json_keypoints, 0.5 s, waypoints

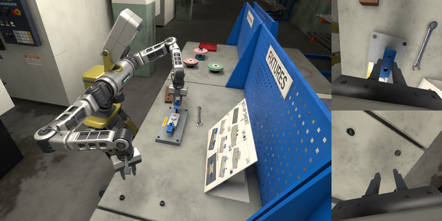R 308 -475 92, 0 1 -100, -74 -67 -1, 36. L 406 86 110, 0 0 -100, 100 1 0, 28. Base. Camera 574 -933 797, -19 79 -59, 97 24 2
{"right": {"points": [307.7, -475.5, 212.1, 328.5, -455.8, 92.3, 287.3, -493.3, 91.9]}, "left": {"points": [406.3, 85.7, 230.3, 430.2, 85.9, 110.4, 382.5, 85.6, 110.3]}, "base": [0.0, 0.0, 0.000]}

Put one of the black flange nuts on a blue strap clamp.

{"right": {"points": [293.1, -535.1, 179.0, 311.2, -513.8, 59.0, 274.7, -555.8, 58.9]}, "left": {"points": [406.2, 85.9, 231.1, 416.4, 86.1, 111.1, 396.4, 86.0, 111.1]}}
